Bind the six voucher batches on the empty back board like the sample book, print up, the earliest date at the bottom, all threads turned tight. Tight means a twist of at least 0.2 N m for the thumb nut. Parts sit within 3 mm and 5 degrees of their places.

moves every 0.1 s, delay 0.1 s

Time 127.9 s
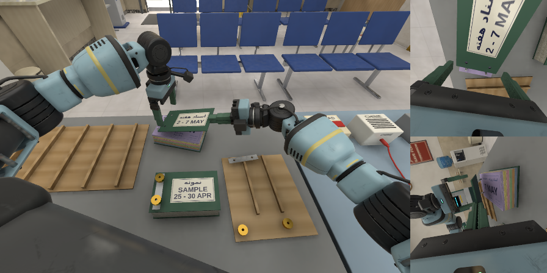C548 R500593356406524523524597494002e581574271 L466597366500600500476500403110e407553317 E518548

hold
hold
R497501501
R494501502
R489502502
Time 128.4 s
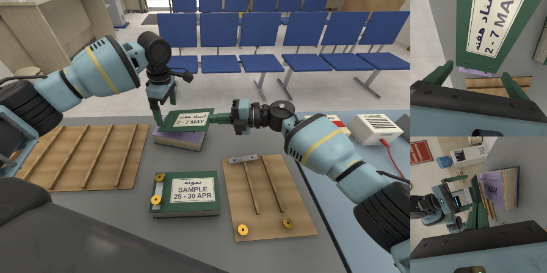C548 R499593356406524523524597494002e579574271 L466597366500600500476500403110e407553317 E518548

R487503504500500501500
R486503504500499501500
R488502503
R492501502
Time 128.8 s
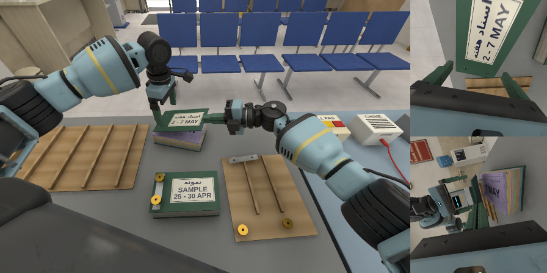C548 R494594357405524522523597494002e573574273 L466597366500600500476500403110e407553317 E518548

R496501501
hold
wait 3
R500501500
R500502500500500501500
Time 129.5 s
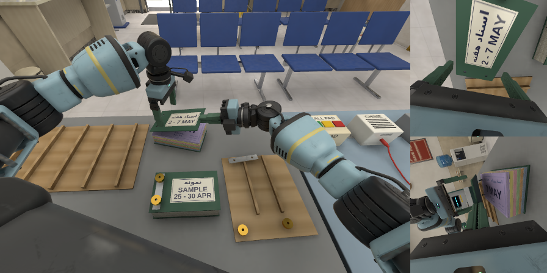C548 R492594358405524522523597495002e572574273 L466597366500600500476500403110e407553317 E518548

R500504500
R500505500
R500506500499500500500
R500506500
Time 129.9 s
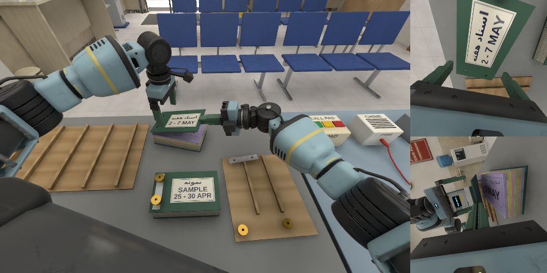C548 R492596358405523522522597494002e571575273 L466597366500600500476500403110e407553317 E518548

R499505499
R499503499
R500501500
hold
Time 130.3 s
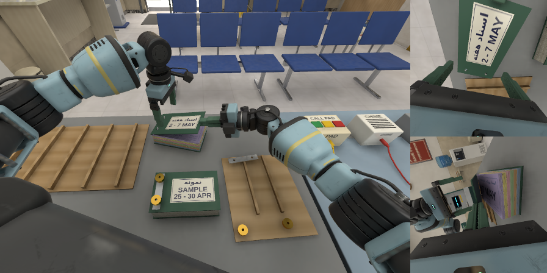C548 R492598358405523522523597494002e571576273 L466597366500600500476500403110e407553317 E518548

hold
R500502500500500498500
R501506500500501495500
R502510500499501491500
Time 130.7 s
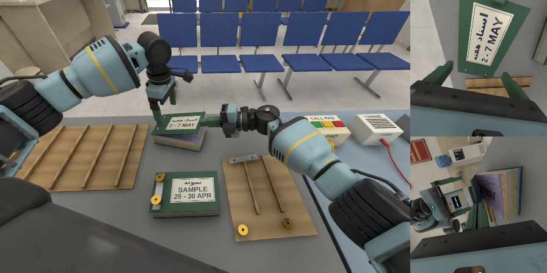C548 R492599358406524522524597494002e571576273 L466597366500600500476500403110e407553317 E518548

R503515501498501487500
R502517501497501485500
R502516501497501485500
R501514500497500486500
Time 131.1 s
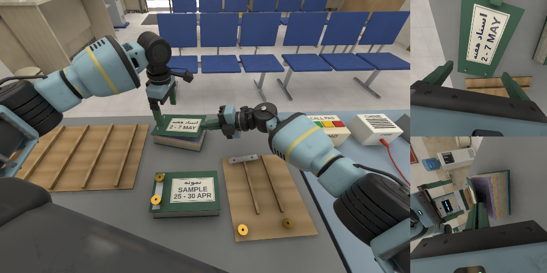C548 R493605358412541522540591490004e572571275 L466597366500600501476500403110e407553317 E518548

R501512500497500489500
R500508500498500493500
R500504500499500496512
R500502500500500497500
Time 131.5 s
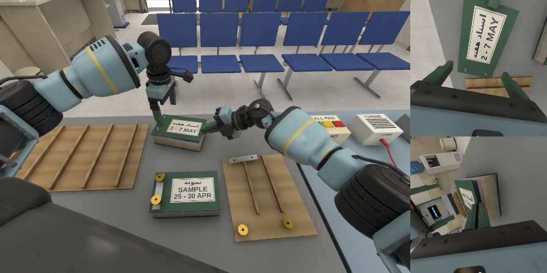C548 R494609358418553521551585487004e570568276 L466597366500600500476500403110e407553317 E518548

hold
hold
hold
hold
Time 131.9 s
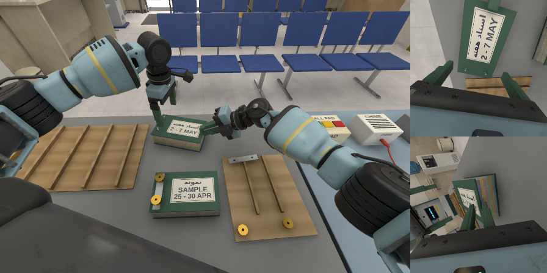C548 R494609358419554521553584487016e570568277 L466597366500600500476500403110e407553317 E518548

R501500500500500499500
R503500500499500498500
R506497499499500496500
R509493498499500494500
R511485498498500492500
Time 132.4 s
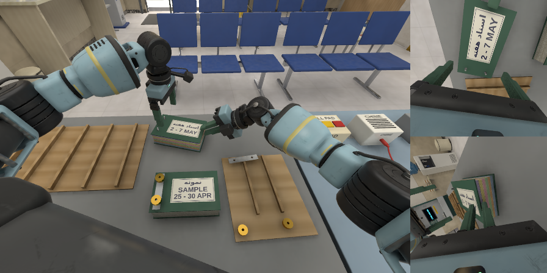C548 R495608357421558520557581486016e572565277 L466597366500600500476500403110e407553317 E518548

R513479497499499489484
R520478494502495486500
R528481489505490484500
R538486486510486483500e529471494
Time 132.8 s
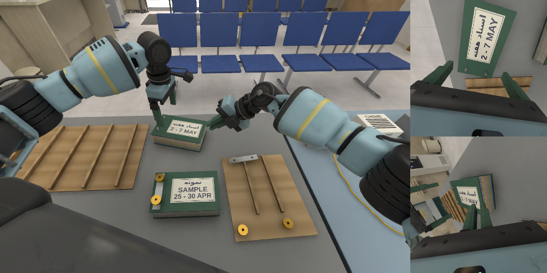C548 R503601355432571517571570490000e579553278 L466597366500600500476500403110e407553317 E518548

R544491483514484482500
R548493482517483483500
R548493482519483484500
R548493482520485486500
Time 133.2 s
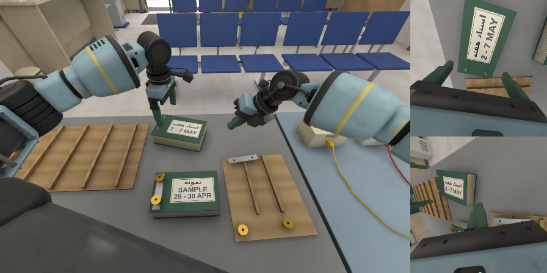C548 R522597348448583521585548523000e597543270 L466597366500600500476500403110e407553317 E518548

R547493482520486489500
R548493481520487491500
R548493481521488492500
R547494482522489495500
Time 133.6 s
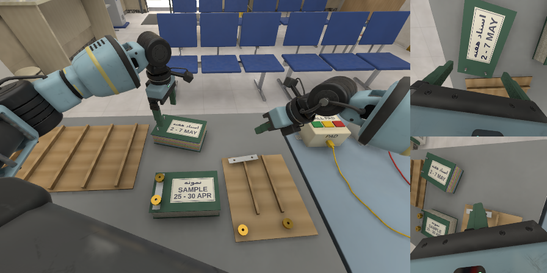C548 R543594339456581538583522551000e616540254 L466597366500600500476500403110e407553317 E518548

R545495482521490497500e537507451
R538496485517493499500e528507457
R528496489512495501500e518507468
R516498494507497501500
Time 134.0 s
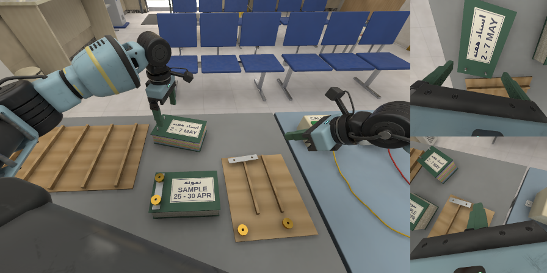C548 R559592333453571553577503563000e627542240 L466597366500600500476500403110e407553317 E518548

R506500498
R501500500
hold
R500500500500500500500
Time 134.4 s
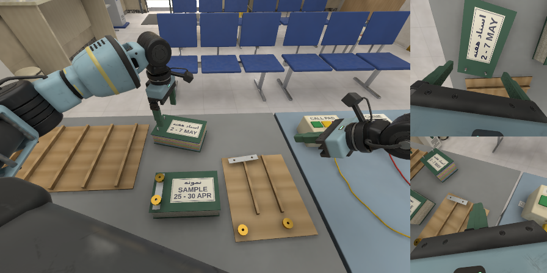C548 R563591332451567556576500566000e629544234 L466597366500600500476500403110e407553317 E518548

hold
L502500500500501500500
L507500497500504500500
L515502492500508500500
L529504486500514500500e514499505
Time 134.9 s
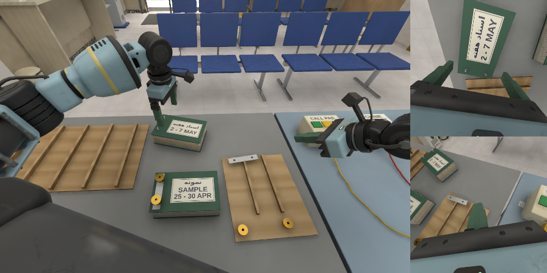C548 R563591332451567556576500566000e629544234 L467597365500600500473500404110e408553317 E518548

L540505481499519500500
L547505478500522500500
L549506476500523500500
L549507476500524500500
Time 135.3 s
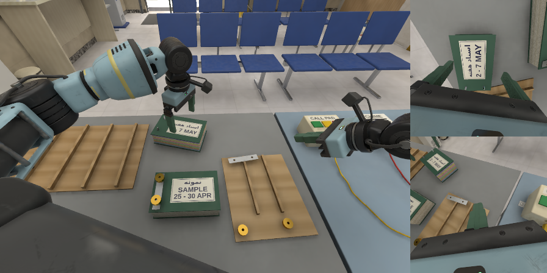C548 R563591332451567556576500566000e629544234 L485599356500600500445500416110e420554320 E518548

L549507476500524500500
L549507476500524500500e537501502
L549506476500524500500e538499501
L548506477500524499500
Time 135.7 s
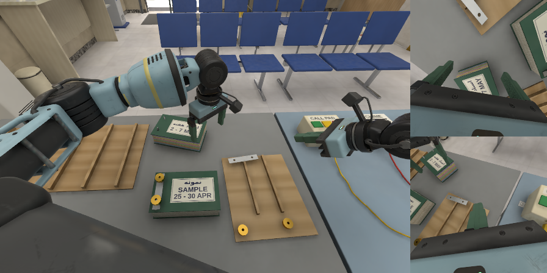C548 R563591332451567556576500566000e629544234 L507602345500600500419500441110e436555321 E518548

L546509478499523500500
L540512481500521500500
L533517484500518500500
L523517488500514499500
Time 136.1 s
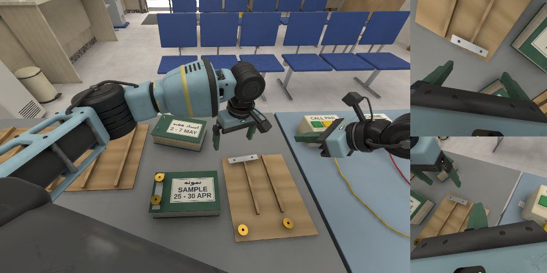C548 R563591332451567556576500566000e629544234 L523606337499600500405500468110e449556319 E518548

L515514493500510499500
L507510497500505500500
L503505498500502500500
hold
